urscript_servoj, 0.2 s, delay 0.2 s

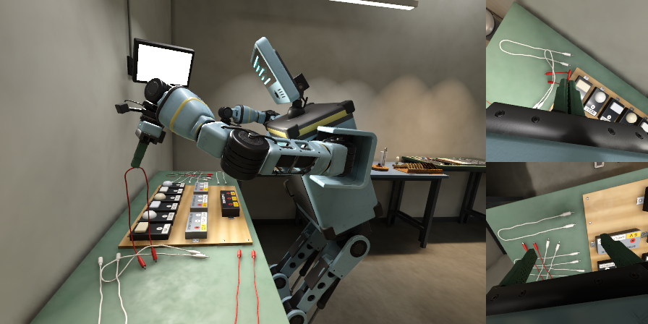R joints 51 104 -16 113 106 -94 18, 355 -506 219, 0 0 -100, 0 100 0, 110. L joints 118 27 -64 74 -115 106 59, 655 227 283, 34 11 -93, 35 -94 2, 2. Torso joints 417. Base. Camera 454 923 443, -15 -97 -21, -99 14 5
servoj([0.8900, 1.8223, -0.2815, 1.9736, 1.8494, -1.6379, 0.3209]) # right
rq_move(0) # right
servoj([2.0591, 0.4755, -1.1230, 1.2873, -2.0143, 1.8451, 1.0364]) # left
rq_move(251) # left
set_torso([0.417])
set_base([0.000, 0.000, 0.0000])

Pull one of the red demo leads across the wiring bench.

servoj([0.8886, 1.8206, -0.2818, 1.9716, 1.8472, -1.6386, 0.3197]) # right
servoj([2.3788, 0.6557, -1.3948, 1.3492, -1.6814, 1.8366, 1.0173]) # left
rq_move(255) # left
